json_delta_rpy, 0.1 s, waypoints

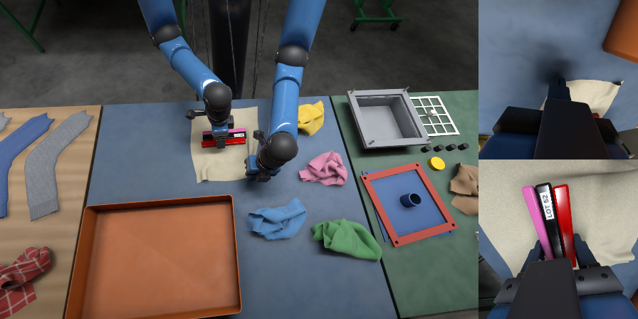R 366 -22 17, 0 0 -100, 99 13 0, 58. L 511 89 20, 1 -23 -97, 7 -97 23, 2. Base. Camera 738 10 704, -39 5 -92, 0 100 6

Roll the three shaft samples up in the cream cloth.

{"right": {"position": {"x": 0.1, "y": 0.0, "z": 1.7}, "rotation": {"roll": 0.1, "pitch": 0.0, "yaw": -0.9}, "grip": 0.19}, "left": {"position": {"x": -1.3, "y": -0.7, "z": 0.6}, "rotation": {"roll": -0.1, "pitch": -0.1, "yaw": 0.0}, "grip": 0.00}, "base": {"forward": 0.2, "left": 0.0, "turn_left": 0.0}}
